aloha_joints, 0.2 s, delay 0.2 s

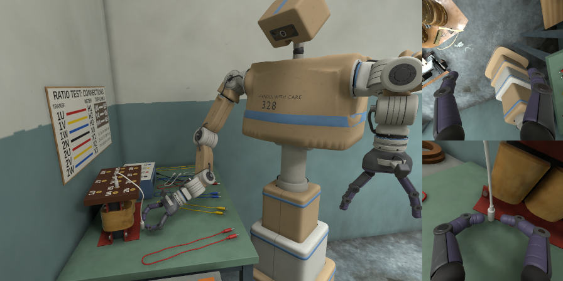R joints 26 23 -79 58 47 -38 140, 518 -331 30, 85 -30 -43, -22 -95 23, 26, tips 0 -21 130, 0 21 131. L joints 120 56 -128 141 -69 0 -72, 251 332 236, 0 0 -100, 47 -88 0, 126, tips 0 75 146, 0 -74 147. Torso joints 584. Base. Camera 880 400 531, -69 -69 -23, -70 71 -3
[2.096, 0.974, -2.237, 2.468, -1.212, 0.008, -1.250, 1.00, 0.000, 0.075, 0.146, 0.000, -0.074, 0.147, 0.450, 0.394, -1.384, 1.006, 0.822, -0.671, 2.450, 0.20, 0.000, -0.021, 0.130, 0.000, 0.021, 0.131, 0.584, 0.000, 0.000, 0.000]

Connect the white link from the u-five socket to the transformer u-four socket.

[2.096, 0.974, -2.237, 2.468, -1.212, 0.008, -1.250, 1.00, 0.000, 0.075, 0.146, 0.000, -0.074, 0.147, 0.468, 0.367, -1.356, 0.933, 0.768, -0.633, 2.487, 0.20, 0.000, -0.021, 0.130, 0.000, 0.021, 0.131, 0.584, 0.000, 0.000, 0.000]
